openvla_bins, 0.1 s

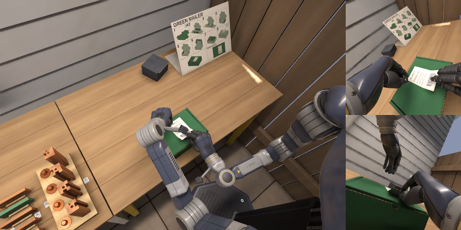R 67 90 874, -55 -34 77, -14 -87 -48, 0, tips 16 40 124, 17 51 125, 6 45 63, -10 43 56, -22 42 51. L -15 36 840, 18 38 91, -5 92 -38, 0, tips 15 -41 125, 21 -52 126, 4 -50 125, -13 -51 122, -28 -53 110. Base. Camera 896, 7 -51 -86

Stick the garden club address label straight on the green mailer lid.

128 128 128 128 128 128 0 128 128 128 128 128 128 128 128 128 128 128 128 128 128 128 128 128 128 128 128 128 0 128 128 128 128 128 128 128 128 128 128 128 128 128 128 128 128 128 128
